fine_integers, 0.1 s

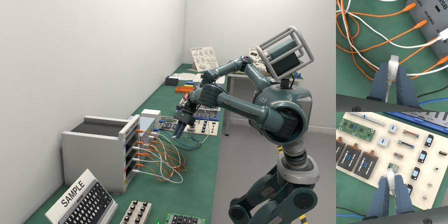R 445 -331 1012, 28 -42 -86, -81 -58 2, 11. L 511 42 937, 33 36 -87, 74 -68 0, 15. Base. Camera 276 1489 1544, 18 -93 -31, -98 -20 4
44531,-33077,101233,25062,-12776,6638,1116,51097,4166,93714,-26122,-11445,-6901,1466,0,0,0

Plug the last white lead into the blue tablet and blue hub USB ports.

45743,-29120,100427,26402,-10825,6948,0,52141,5864,95030,-27115,-9688,-7160,0,9,0,0
